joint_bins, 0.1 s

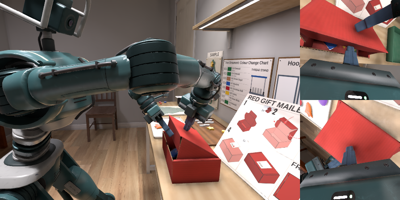R joints 101 25 -107 77 125 -70 4, 511 -51 154, -15 38 -91, 61 -69 -39, 0. L joints 79 22 -89 118 42 -77 100, 446 -40 128, 57 -31 -77, -9 -95 31, 0. Torso joints 360. Base. Camera 290 -640 398, 13 97 -22, 99 -13 -1

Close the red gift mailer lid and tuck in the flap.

128 129 127 132 125 131 132 0 126 128 127 130 124 127 132 0 128 128 128 128
